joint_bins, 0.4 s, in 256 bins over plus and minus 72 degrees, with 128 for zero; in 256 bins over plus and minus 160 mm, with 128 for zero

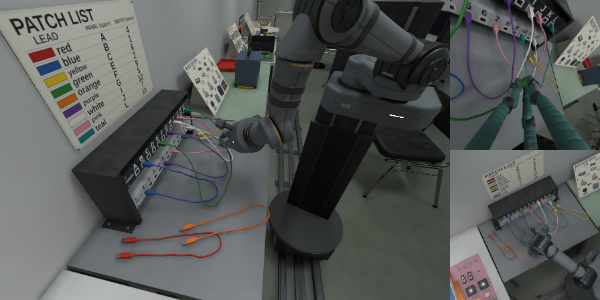R joints -24 66 60 114 96 -60 98, 339 -363 133, -36 -71 -61, -27 -55 79, 17. Torso joints 829. Base. Camera 843 -49 576, -66 -41 -63, -52 86 -1

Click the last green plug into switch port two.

121 126 123 131 106 132 126 1 128 128 128 128
